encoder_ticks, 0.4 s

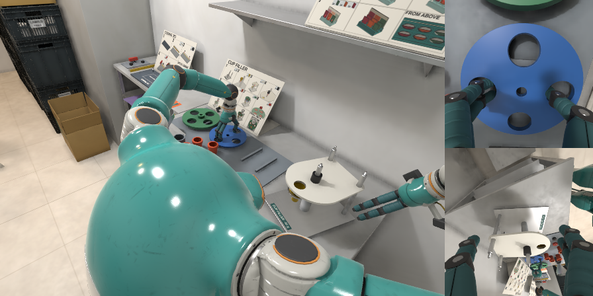R joints 81 90 -62 111 -63 71 58, 426 -256 251, 13 41 -90, -95 32 1, 126, tips 0 -75 145, 12 74 147, -12 74 147. L joints 83 68 -101 65 -70 64 9, 522 453 29, 0 0 -100, 100 1 0, 79, tips 0 50 146, 12 -46 147, -12 -45 147. Torso joints 487. Base. Camera -175 -291 748, 53 58 -62, 76 -64 4
2968,3072,1340,3315,1332,2851,2705,126,0,-75,145,12,74,147,-12,74,147,2998,2821,899,2786,1246,2774,2156,79,0,50,146,12,-46,147,-12,-45,147,487,0,0,2048

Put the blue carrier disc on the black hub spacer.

2967,3073,1340,3316,1332,2851,2705,126,0,-75,146,12,73,147,-12,74,147,3013,2833,900,2802,1244,2788,2163,62,0,11,137,12,-14,141,-12,-12,140,487,0,0,2048
